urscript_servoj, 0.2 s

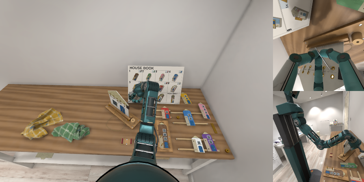R joints 8 33 91 23 -80 -160, 619 42 147, 9 52 -85, -98 19 1, 3, tips 0 -8 153, 11 6 152, -8 4 153. Torso joints 680. Base. Camera 111 2 755, 69 2 -72, 2 -100 0
servoj([0.1460, 0.5768, 1.5817, 0.3965, -1.3902, -2.8006])
rq_move(249)
set_thumb([0.000, -0.008, 0.153])
set_index([0.011, 0.006, 0.152])
set_middle([-0.008, 0.004, 0.153])
set_torso([0.680])
set_base([0.000, 0.000, 0.0000])

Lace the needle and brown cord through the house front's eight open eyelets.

servoj([0.1388, 0.5729, 1.6401, 0.3760, -1.4073, -2.7996])
rq_move(255)
set_thumb([0.000, -0.006, 0.152])
set_index([0.006, 0.004, 0.150])
set_middle([-0.005, 0.003, 0.151])
set_base([0.000, 0.000, -0.0004])
